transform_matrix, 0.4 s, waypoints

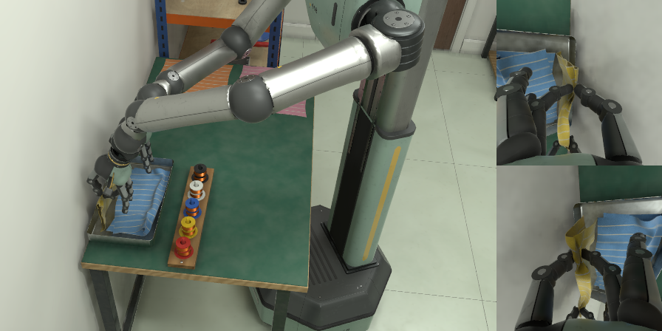R 675 -66 114, 39 -18 -90, -83 36 -43, 0, tips 0 -10 146, 23 84 143, 0 7 149, -23 87 142. L 755 78 127, 40 -18 -90, 83 -36 44, 0, tips 0 1 144, 23 -77 145, 0 -17 145, -23 -79 145. Base. Camera 748 1172 1294, -24 -66 -71, -95 31 4
right matrix: -0.399 -0.828 0.394 0.675 -0.917 0.359 -0.176 -0.066 0.004 -0.431 -0.902 0.114; gripper: 0.000; thumb: 0.000 -0.010 0.146; index: 0.023 0.084 0.143; middle: 0.000 0.007 0.149; ring: -0.023 0.087 0.142
left matrix: 0.401 0.825 0.397 0.755 0.916 -0.359 -0.180 0.078 -0.006 0.436 -0.900 0.127; gripper: 0.000; thumb: 0.000 0.001 0.144; index: 0.023 -0.077 0.145; middle: 0.000 -0.017 0.145; ring: -0.023 -0.079 0.145
base: 0.000 0.000 0.000

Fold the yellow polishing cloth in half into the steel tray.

right matrix: -0.398 -0.855 0.333 0.668 -0.918 0.371 -0.144 -0.062 -0.001 -0.363 -0.932 0.102; thumb: 0.000 0.006 0.139; index: 0.023 0.088 0.140; middle: 0.000 -0.017 0.136; ring: -0.023 0.089 0.140
left matrix: 0.402 0.852 0.334 0.748 0.916 -0.373 -0.150 0.082 -0.003 0.366 -0.930 0.115; thumb: 0.000 -0.011 0.138; middle: 0.000 -0.004 0.140; ring: -0.023 -0.080 0.145
